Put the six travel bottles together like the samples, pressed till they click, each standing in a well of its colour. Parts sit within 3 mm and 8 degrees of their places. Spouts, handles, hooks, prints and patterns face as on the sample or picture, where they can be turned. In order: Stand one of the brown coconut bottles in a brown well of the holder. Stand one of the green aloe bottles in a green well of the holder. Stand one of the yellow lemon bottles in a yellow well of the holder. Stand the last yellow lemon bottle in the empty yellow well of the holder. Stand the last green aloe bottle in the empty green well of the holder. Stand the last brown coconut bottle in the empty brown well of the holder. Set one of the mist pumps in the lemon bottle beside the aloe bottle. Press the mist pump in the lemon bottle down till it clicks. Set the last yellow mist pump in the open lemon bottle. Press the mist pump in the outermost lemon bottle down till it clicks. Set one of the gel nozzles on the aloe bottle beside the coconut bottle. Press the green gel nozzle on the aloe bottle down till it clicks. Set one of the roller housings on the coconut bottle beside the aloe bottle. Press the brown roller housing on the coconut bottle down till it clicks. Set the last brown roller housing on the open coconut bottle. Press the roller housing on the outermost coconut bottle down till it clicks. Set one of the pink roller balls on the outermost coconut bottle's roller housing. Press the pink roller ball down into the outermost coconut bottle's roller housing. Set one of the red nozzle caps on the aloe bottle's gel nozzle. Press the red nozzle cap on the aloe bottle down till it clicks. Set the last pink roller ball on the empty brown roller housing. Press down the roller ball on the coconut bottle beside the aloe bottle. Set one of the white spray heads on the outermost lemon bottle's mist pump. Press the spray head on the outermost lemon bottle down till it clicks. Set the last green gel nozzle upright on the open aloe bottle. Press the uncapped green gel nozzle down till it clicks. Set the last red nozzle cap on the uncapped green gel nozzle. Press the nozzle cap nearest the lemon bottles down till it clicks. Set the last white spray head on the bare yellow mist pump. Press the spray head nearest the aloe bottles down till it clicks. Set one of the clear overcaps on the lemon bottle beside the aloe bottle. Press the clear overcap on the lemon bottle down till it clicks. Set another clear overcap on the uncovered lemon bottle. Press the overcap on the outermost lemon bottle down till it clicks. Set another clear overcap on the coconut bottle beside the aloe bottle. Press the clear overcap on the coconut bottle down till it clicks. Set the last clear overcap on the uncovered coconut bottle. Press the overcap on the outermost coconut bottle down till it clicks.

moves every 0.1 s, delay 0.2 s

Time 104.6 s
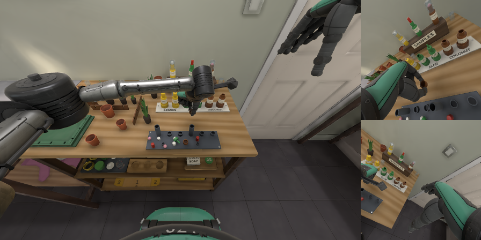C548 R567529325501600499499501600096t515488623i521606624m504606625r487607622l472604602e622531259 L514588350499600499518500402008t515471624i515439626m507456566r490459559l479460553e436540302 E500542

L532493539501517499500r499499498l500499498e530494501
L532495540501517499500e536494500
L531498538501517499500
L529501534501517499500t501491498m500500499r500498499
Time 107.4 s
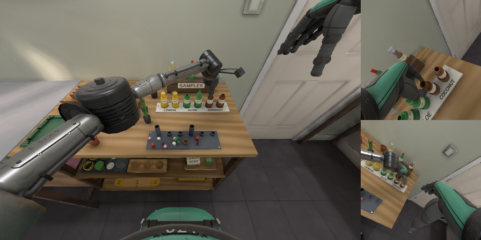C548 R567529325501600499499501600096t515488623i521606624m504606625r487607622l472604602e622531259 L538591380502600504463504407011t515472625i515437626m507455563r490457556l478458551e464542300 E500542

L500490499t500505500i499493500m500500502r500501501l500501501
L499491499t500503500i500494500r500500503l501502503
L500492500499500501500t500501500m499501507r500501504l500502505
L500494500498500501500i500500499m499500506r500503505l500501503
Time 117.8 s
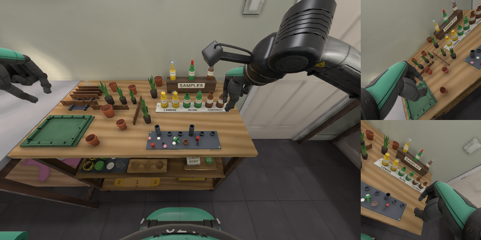C548 R532563321500600500506500600014t515526624i516567624m506544574r490540566l479539559e609543278 L407547317500600500483500402011t514471624i515434625m507457574r490460566l479461560e372531221 E500542

R477526498500501500500
R477526498500502500500e483508513
R477525498e484501513
R478525498e484497513
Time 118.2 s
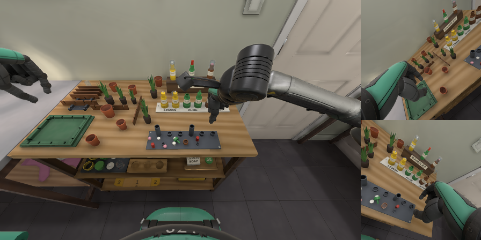C548 R522575320500600500508500600019t515523625i515571625m506544574r490540567l479539560e602548284 L407547317500600500483500402011t514471624i515434625m507457574r490460566l479461560e372531221 E500542

R478526497500501500500e484497513
R478526498e482502512
R479525498501501501500e482502511
R482526498e485502509
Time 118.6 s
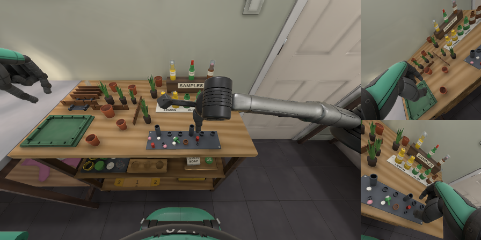C548 R512586319501600500510500600019t515523625i515571625m506544574r490540567l479539560e595547290 L407547317500600501483501402011t514471624i515434625m507457574r490460566l479461560e372531221 E500542

R487524498500501500500e487503507
R491521499500501500500
R494519499
R497517499
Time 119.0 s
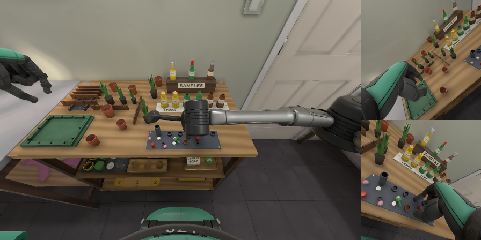C548 R506596319500600500511500599019t515523625i515571625m506544574r490540567l479539560e589549293 L407547317500600500483500402011t514471624i515434625m507457574r490460566l479461560e372531221 E500542

R499514499
R500508499
hold
hold
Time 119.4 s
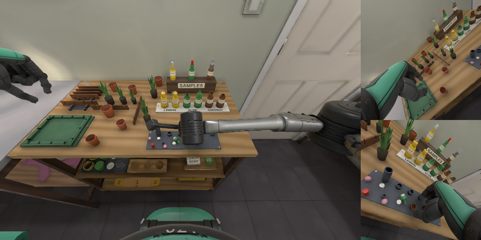C548 R505602318500600500511500599019t515523625i515571625m506544574r490540567l479539560e589551292 L407547317500600500483500402011t514471624i515434625m507457574r490460566l479461560e372531221 E500542

R500501500
R500503499500501500500
R500504499
R500504499
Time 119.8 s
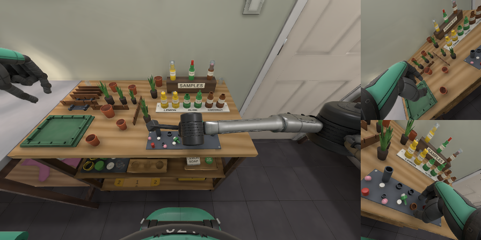C548 R505602318500600500512500599019t515523625i515571625m506544574r490540567l479539560e588552292 L407547317500600500483500402011t514471624i515434625m507457574r490460566l479461560e372531221 E500542

R500506499
R500509499
R500510500
R500510500
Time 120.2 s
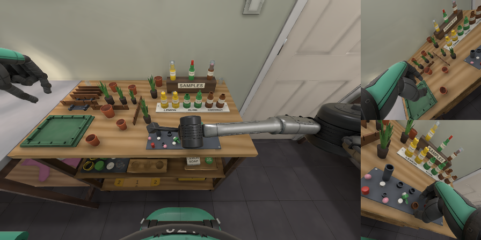C548 R505605318500600500512500599019t515523625i515571625m506543574r490540567l479539560e588553292 L407547317500600500483500402011t514471624i515434625m507457574r490460566l479461560e372531221 E500542

R500508501
R500506501
hold
R501501500499500500500
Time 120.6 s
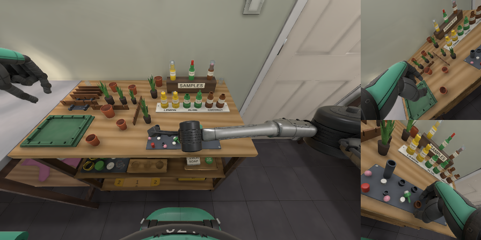C548 R505609318500600500512500599019t515523625i515571625m506543574r490540567l479539560e588554292 L407547317500600501483501402011t514471624i515434625m507457574r490460566l479461560e372531221 E500542

hold
hold
Rt500504500i500499500
Rt500506500i500493500
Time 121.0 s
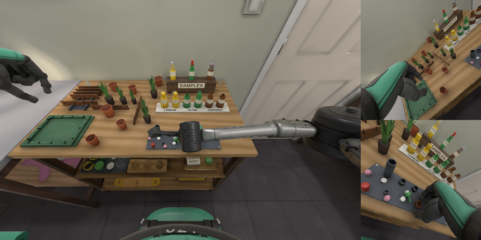C548 R505609318500600500512500599019t515523625i515571625m506543574r490540567l479539560e588554292 L407547317500600501483501402011t514471624i515434625m507457574r490460566l479461560e372531221 E500542

Rt500506500i500490501
Rt500505500i500491500
Rt499504500
Rt500503499r500500499
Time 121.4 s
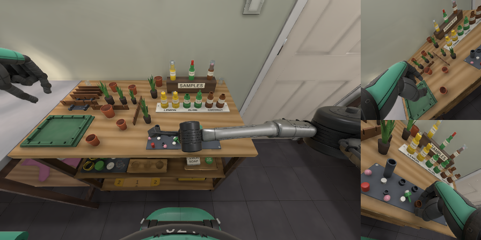C548 R505609318500600500512500599009t515529625i515563626m506543574r490540567l479539560e588554292 L407547317500600501483501402011t514471624i515434625m507457574r490460566l479461560e372531221 E500542

Rt500507498i501493498m500500498r500500498l500500498
Rt501509497i501490497m500500497r500500497l501500497
R500498500t501507498i501492498m500500497r500500497
R500487500t501505499i501494499m500500497r500500497l501501497
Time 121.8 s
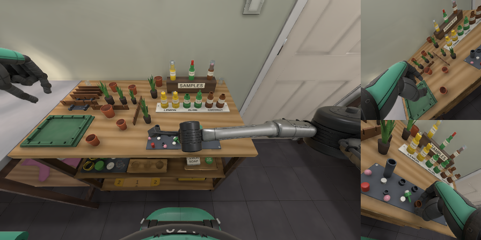C548 R505609318500600499512500599008t515530624i515562626m506543572r490540565l479539558e588554292 L407547317500600500483500402011t514471624i515434625m507457574r490460566l479461560e372531221 E500542

R500474501i501495499m500500497r500500497
R504463506500498500500t500505499m500500497r500501498
R510460513500496500500l500500499
R519464523500495500500
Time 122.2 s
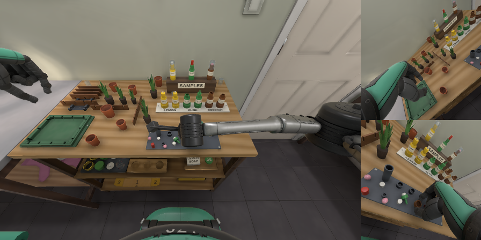C548 R506599319500600500511500599008t515529624i516562626m506544569r490540561l479540555e589550292 L407547317500600500483500402011t514471624i515434625m507457574r490460566l479461560e372531221 E500542

R526472531500494500500
R530479536500494500500
R531484537500494500500
R531487538500494500500
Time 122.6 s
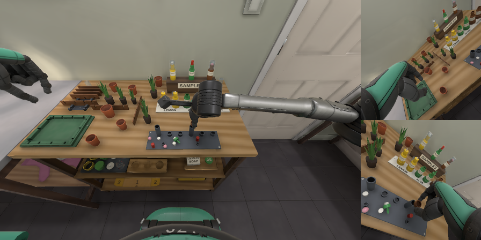C548 R515587331500600499503501600008t515529624i516562626m506544568r490541561l479540555e599542288 L407547317500600500483501402011t514471624i515434625m507457574r490460566l479461560e372531221 E500542

R532489539501494500500t501506498i501494498r500501499
R533492539501494500500t501507498i501493498m500501499l500501499
R533494538500494500500t501508498i501492498m500501498r500501498
R533495538500494500500t501509498i501491497m500501497r499501498l500501498
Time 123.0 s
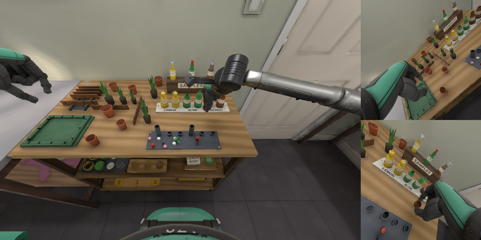C548 R530582350500600499492501600008t515530624i516562626m507544567r490542560l479541554e606539282 L407547317500600501483501402011t514471624i515434625m507457574r490460566l479461560e372531221 E500542

R532497538501494500500m500500497r499501497
R532499539501494500500l500501498
R532502538501494500500m500500498
R529506535501494500500
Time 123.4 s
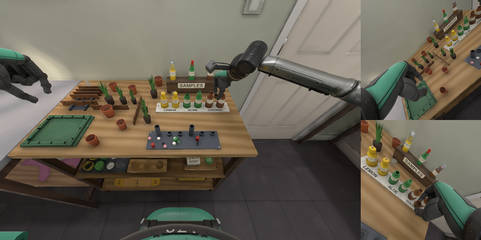C548 R542581365500600499484501599008t516529624i516561625m507545564r490543557l478542552e608539281 L407547317500600501483501402011t514471624i515434625m507457574r490460566l479461560e372531221 E500542

R525509530500494500500
R518512521500494500500
R511512512501494500500
R505508505
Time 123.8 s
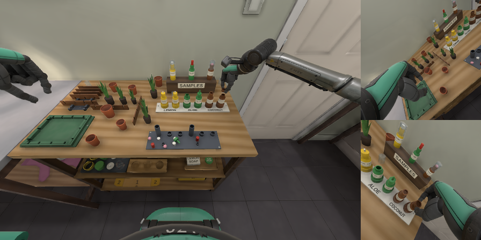C548 R552585377500600499475501597008t516529624i515561625m507545563r490543557l478542551e605540283 L407547317500600501483500402011t514471624i515434625m507457574r490460566l479461560e372531221 E500542

Rt501508498i501493498r500500499
R499500500t500506499i500496499m500500501r501500500l501499500
Rt500505499m500500503r500499502l501499502
Rm500499504r500499503
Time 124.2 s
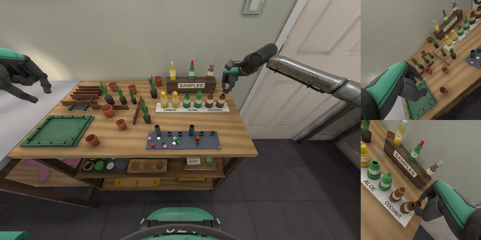C548 R554587379500600500472500596009t516529624i515561625m507545563r490543556l478542551e605541283 L407547317500600501483501402011t514471624i515434625m507457574r490460566l479461560e372531221 E500542

R499503500500500501500i501495499l500499502
R499505501499499502500
R500507501
R500507500500500501500
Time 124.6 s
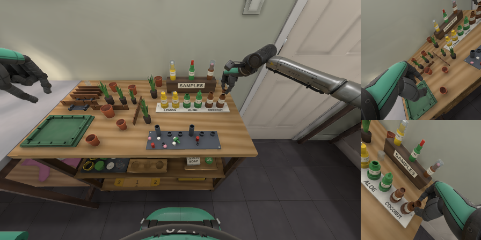C548 R553588379498600499472500596008t515530624i515562626m507544567r490542559l478540554e605542283 L407547317500600500483500402011t514471624i515434625m507457574r490460566l479461560e372531221 E500542

R500507499
R500505500
R500503500
hold
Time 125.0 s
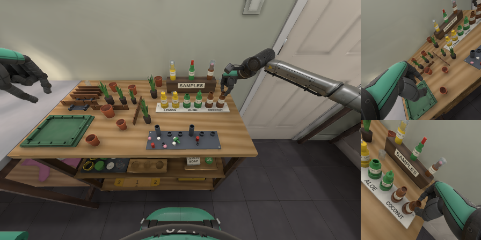C548 R553591379498600499472500596008t515530624i516562626m507544567r490542559l478540554e605543283 L407547317500600500483500402011t514471624i515434625m507457574r490460566l479461560e372531221 E500542

hold
R500499500t500504499i500496499m500500501r500500501l500500501
Rt500501500i500499500r500500501
R500498500t500499500i500501500m500500499r500500499l500500499
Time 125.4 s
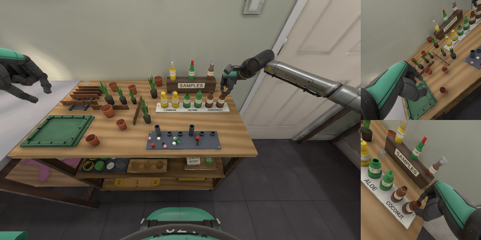C548 R553591379498600499472500596008t515530624i515562626m507544567r490541560l478540554e605543283 L407547317500600500483500402011t514471624i515434625m507457574r490460566l479461560e372531221 E500542

R500497499t500499500i500501500m500500499r500500499l500500499
R500494499500500499500t500498500i500502500
R500492499500500498500t500497500i500502500
R500491499t500495500i500506500m500500501r500500501l500500501
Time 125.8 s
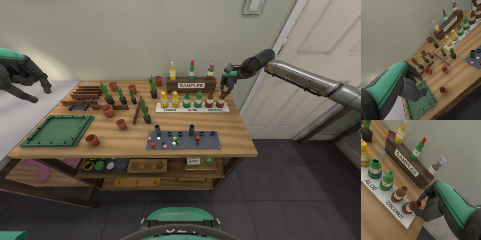C548 R553590379498600499472500596011t515528624i515564626m507544567r490541559l478540554e605542283 L407547317500600500483500402011t514471624i515434625m507457574r490460566l479461560e372531221 E500542

R500492499t500498500m500500504r500500502
Ri500503500m500500505l501500502
R500498500i500500499m499500505r500500502
Rr500500502l500500502
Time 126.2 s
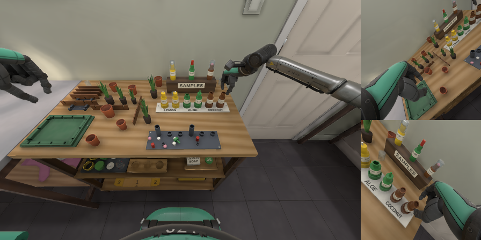C548 R553587379499600499472500596017t515524624i515570626m507543570r490541561l478540555e605541283 L407547317500600500483500402011t514471624i515434625m507457574r490460566l479461560e372531221 E500542

Rm500500502r500500502l500500502
Rt500503500i500498500m500500502r500499504l501499504
Rt500505500i500496500l501499503
Rt500505500
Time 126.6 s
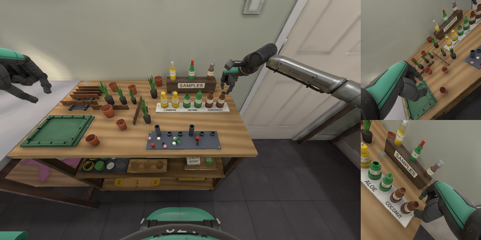C548 R553587379499600499472501596016t515525624i516569625m506543573r490541564l478540558e605541283 L407547317500600500483500402011t514471624i515434625m507457574r490460566l479461560e372531221 E500542

Rt500505500i500496500
Rt500504500i500496500
Rt500504500i500496500
Rt500504500i500496500
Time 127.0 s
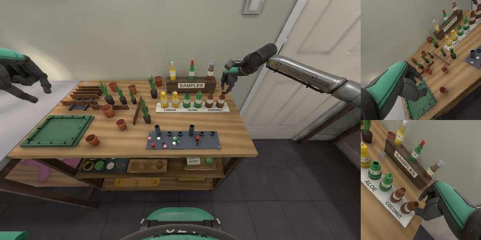C548 R553587379499600499472501596007t515532624i516564625m506543574r490540566l479539560e605541283 L407547317500600500483500402011t514471624i515434625m507457574r490460566l479461560e372531221 E500542

Rt500504500i500496500
Rt500505500i500496500
Rt499505500i500495500
Rt499505500i500495500
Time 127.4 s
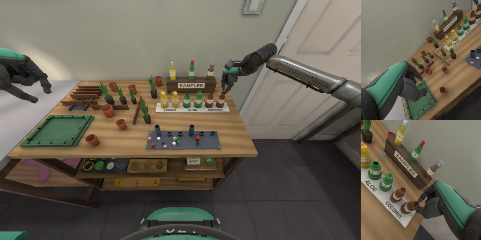C548 R553587379499600499472501596000t516537625i516559625m506543574r490540566l479539560e605541283 L407547317500600500483500402011t514471624i515434625m507457574r490460566l479461560e372531221 E500542

Rt500505500i501495500
Ri501495500
R499500500t501505499i501496499m500500499
R498501500t501510497i501491497m500500497r500500498l500500498
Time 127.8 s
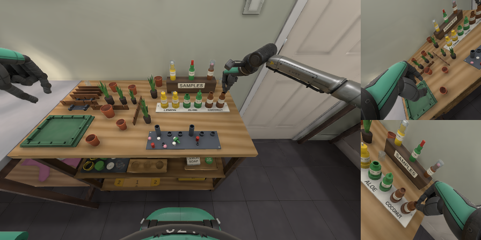C548 R553587379499600499472501596000t515541625i516554626m506543574r490540566l479539560e605541283 L407547317500600500483500402011t514471624i515434625m507457574r490460566l479461560e372531221 E500542

R498503500t500507498i500495498r500500497
R499505500m500500497r500500497l501500497
R500507500i501495498m500500497r500500497
R500510500t501507498i501493498r500501498l500501498
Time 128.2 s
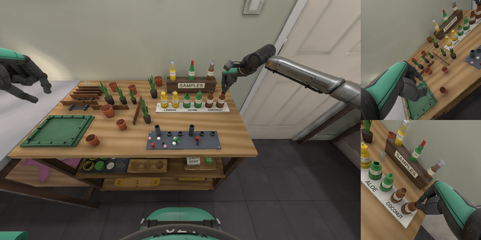C548 R553588379499600499472500596000t515543625i516553626m506543571r490540563l479539557e605541283 L407547317500600500483500402011t514471624i515434625m507457574r490460566l479461560e372531221 E500542

R501515499t502511496i502489496m500500497r500501498l500501498 L500500500
R501520499t502513495i502488495m500500497r500500497l500500498
R502521499499500499500m500500497r500500497l500501498
R502523497m500500497l500501498
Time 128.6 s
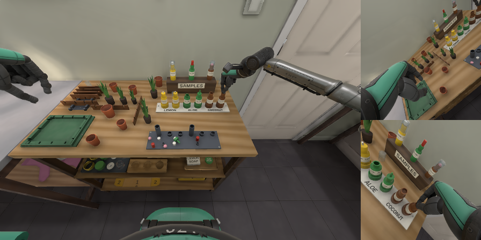C548 R552589380499600501472498596000t514543625i517552625m506544567r490541560l479540555e605542284 L407547317500600501483501402011t514471624i515434625m507457574r490460566l479461560e372531222 E500542

R503524497r500501498l500501498
R503522497m500501498r500501498l500501498
R503516497m500501498
R503509497r499501499
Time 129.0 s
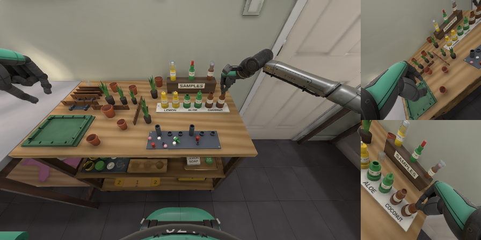C548 R552589381498600503472497596000t514542625i517552625m506544564r490542557l478541552e605543284 L407547317500600501483501402011t514471624i515434625m507457574r490460566l479461560e372531222 E500542

R503504497i502489496r499501499l500500499
R502500498
R502500498r500501499
Rt502512496
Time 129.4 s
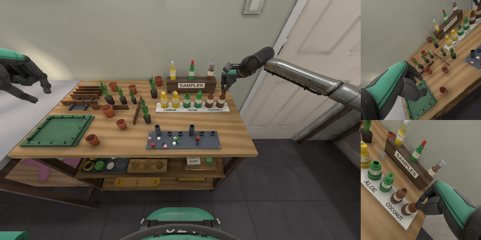C548 R553588379499600500472499596000t514543624i517553625m506545563r490543556l478542551e605542283 L407547316500600500483500402011t514471624i515434625m507457574r490460566l479461560e372531221 E500542

hold
Rt501508497i501491497m500501498r500501499l500501499
Rt501503499i501496499m500501499l500501500
R501502499499500500500t501499499i500500499m500500502r500499502l500499501
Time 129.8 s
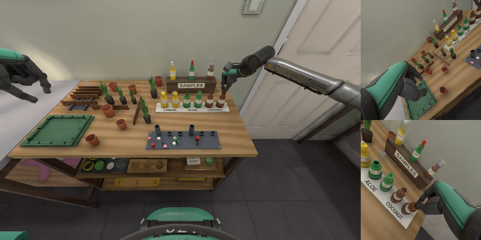C548 R553588379499600500472500596000t514543624i516553626m506545562r490544555l478542550e605542283 L407547317500600501483501402011t514471624i515434625m507457574r490460566l479461560e372531221 E500542

R501503499t501491500i499507500m500499504r500499503l501499504
R501506499t501486500i499512500m500497508r500497509l501497508
R501510499i498512501m500499508r500498505
R501514499t500488501i499511501m500500506
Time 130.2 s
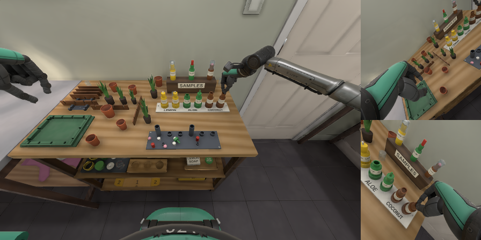C548 R553589379499600500472500596000t515538624i516557625m506544567r490542560l478540554e605542283 L407547317500600501483501402011t514471624i515434625m507457574r490460566l479461560e372531221 E500542

R501516500i500503500m500500504r500500502
R501519499m500500502l501500501
R502522499t500493502i500499500r500500502
R503523499r500500502
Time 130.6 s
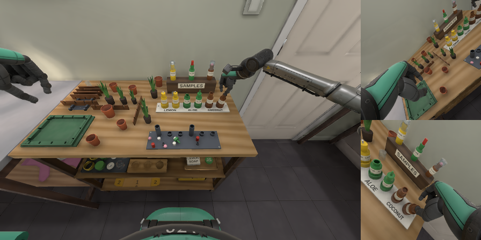C548 R553591380499600500472499596007t514533623i516566626m506543574r490541564l479539559e605543284 L407547317500600501483501402011t514471624i515434625m507457574r490460566l479461560e372531222 E500542

Rt501491503
hold
Rt501489503
Rt501488503
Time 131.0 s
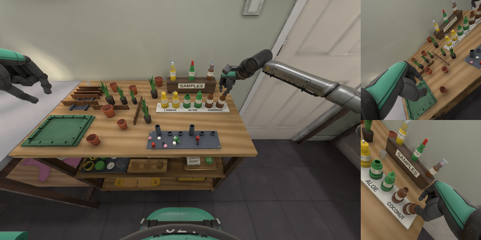C548 R552591380499600500472500596006t515533623i516566626m506543574r490540566l479539559e604543285 L407547317500600501483501402011t514471624i515434625m507457574r490460566l479461560e372531222 E500542

hold
R503522499t501487503
R503517499t501486504
R503511499t501485504
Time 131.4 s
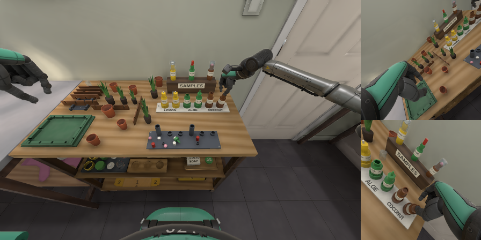C548 R552590380499600500472500596007t515533623i516566626m506543574r490540566l479539559e604543285 L407547317500600501483501402011t514471624i515434625m507457574r490460566l479461560e372531222 E500542

R503505499
R503502499t500484503
R502501498t500484502
Rt499484501
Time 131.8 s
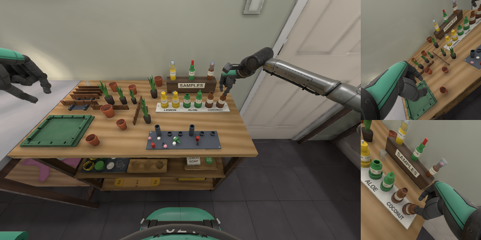C548 R552590379499600499472501596008t516532625i516566626m506543574r490540566l479539559e604542283 L407547316500600500483500402011t514471624i515434625m507457574r490460566l479461560e372531221 E500542

hold
Rt498484501
Rt498483502
R502501499
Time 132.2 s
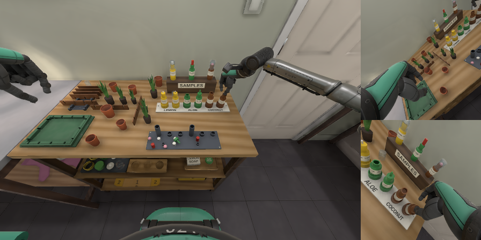C548 R552590379499600500472500596009t516531624i516566626m506543574r490540566l479539559e604542283 L407547316500600500483500402011t514471624i515434625m507457574r490460566l479461560e372531221 E500542

R502501502
R501501504t498484501
R501501505
R501500505t497488500
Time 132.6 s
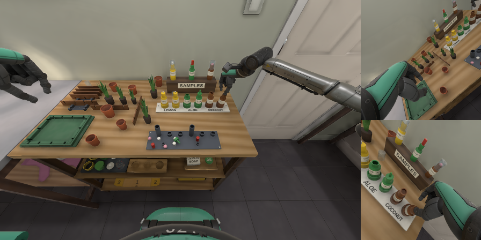C548 R552590381499600499472500596014t516526625i516566626m506543574r490540566l479539559e603542284 L407547316500600500483500402011t514471624i515434625m507457574r490460566l479461560e372531221 E500542

R501499505t496491500
R501497504t496495500
R500494503t497499500
R500489502t499503500
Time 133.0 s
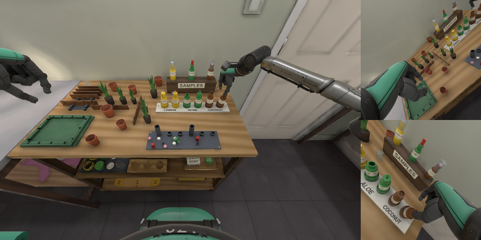C548 R552589383499600499472501596022t514517625i516566626m506543574r490540566l479539559e601542286 L407547316500600500483500402011t514471624i515434625m507457574r490460566l479461560e372531221 E500542

R500486500t502510499
R500490500t502510499
Rt502508499
R500500500
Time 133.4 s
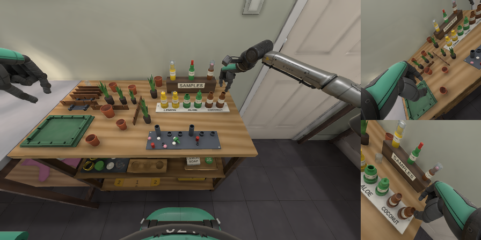C548 R552585384499600499472500596015t514525625i516566626m506543574r490540566l479539559e601541286 L407547316500600501483501402011t514471624i515434625m507457574r490460566l479461560e372531221 E500542

hold
hold
hold
hold
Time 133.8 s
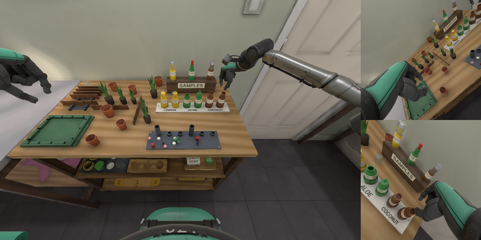C548 R552585384499600499472501596011t515529624i516566626m506543574r490540566l479539559e601541286 L407547316500600500483500402011t514471624i515434625m507457574r490460566l479461560e372531221 E500542

R491498490500506500500t500497500i499503500
R480497480500512500500
R470499471500514500500
R465503465500514500500
